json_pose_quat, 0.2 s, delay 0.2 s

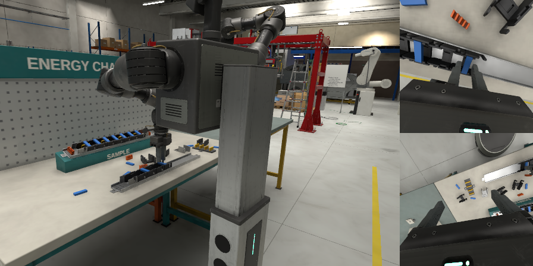R 326 -491 444, 0 0 -100, 0 100 0, 110. L 375 -64 63, 0 0 -100, 18 -98 0, 24. Base. Camera -505 712 476, 62 -75 -23, -76 -64 4
{"right": {"position": [0.326, -0.491, 0.444], "rotation": [0.000, 0.000, -1.000, -0.001], "gripper": 0.110}, "left": {"position": [0.375, -0.064, 0.063], "rotation": [0.001, 0.996, 0.091, 0.001], "gripper": 0.024}, "base": [0.000, 0.000, 0.000]}

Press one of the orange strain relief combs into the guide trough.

{"left": {"position": [0.412, -0.043, 0.073], "rotation": [0.000, 0.937, 0.350, 0.000], "gripper": 0.031}}
